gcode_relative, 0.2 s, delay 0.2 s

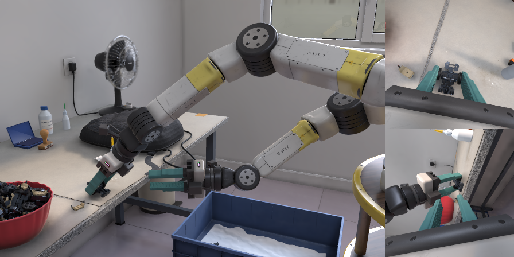R 545 595 52, 35 94 -3, 33 -15 -93, 36. L 626 744 26, 44 46 -77, 72 -69 -1, 50. Camera -427 851 507, 89 -34 -29, -36 -93 0

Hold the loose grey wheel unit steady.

T1 G91 G1 X-0.7 Y-1.3 Z0.3 A2.6 B6.6 C-0.4 S36.0
T2 G91 G1 X0.2 Y0.2 Z-1.4 A0.0 B0.0 C0.0 S46.0
